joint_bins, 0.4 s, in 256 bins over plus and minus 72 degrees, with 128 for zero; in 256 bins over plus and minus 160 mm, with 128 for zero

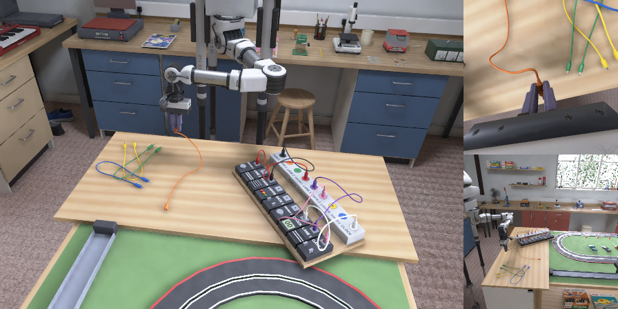R joints -42 85 92 131 100 92 -88, 590 -143 125, 9 0 -100, -1 -100 0, 12. Torso joints 672. Base. Camera 1778 253 890, -80 -12 -58, -16 99 2

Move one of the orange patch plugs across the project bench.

126 117 149 127 143 121 127 0 128 128 128 128
